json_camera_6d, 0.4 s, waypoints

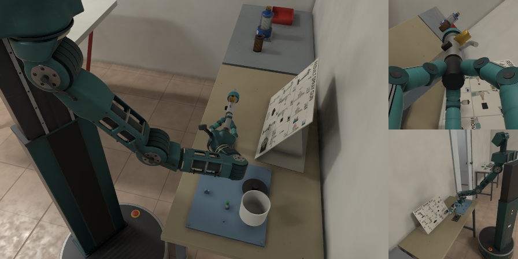R 124 -34 1127, 26 -68 69, 92 -6 -40, 19, tips 0 -17 152, 16 9 152, -15 9 152. Base. Camera 1735, 2 -71 -70
{"arm": {"position": [0.124, -0.034, 1.127], "rotation": [-0.309, -0.734, -0.605, 0.916, -0.059, -0.396], "gripper": 0.019, "thumb": [0.000, -0.017, 0.152], "index": [0.016, 0.009, 0.152], "middle": [-0.015, 0.009, 0.152]}, "base": [0.000, 0.000, 0.000]}

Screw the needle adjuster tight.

{"arm": {"position": [0.124, -0.033, 1.127], "rotation": [-0.391, -0.729, -0.561, 0.886, -0.133, -0.444], "gripper": 0.023, "thumb": [0.000, -0.019, 0.152], "index": [0.017, 0.009, 0.152], "middle": [-0.017, 0.009, 0.152]}, "base": [0.000, 0.000, -0.001]}
